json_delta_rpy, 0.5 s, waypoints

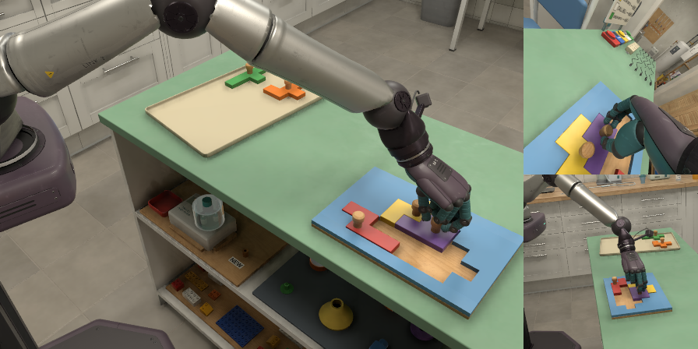R 665 -396 49, 2 1 -100, 40 -92 0, 21, tips 15 27 125, 24 64 126, 6 63 125, -11 43 56, -22 42 51. Base. Camera 88 -777 676, 39 67 -63, 85 -53 -4

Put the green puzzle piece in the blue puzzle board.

{"arm": {"position": {"x": 0.7, "y": 16.5, "z": 35.1}, "rotation": {"roll": 0.0, "pitch": 0.0, "yaw": 2.0}, "grip": 0.32, "thumb": {"thumb_x": 0.0, "thumb_y": -4.0, "thumb_z": 0.0}, "index": {"index_x": -1.0, "index_y": 6.0, "index_z": 0.0}, "middle": {"middle_x": 0.0, "middle_y": 6.4, "middle_z": 0.0}, "ring": {"ring_x": 0.1, "ring_y": -2.4, "ring_z": 7.0}, "little": {"little_x": 0.2, "little_y": -1.7, "little_z": 6.9}}}
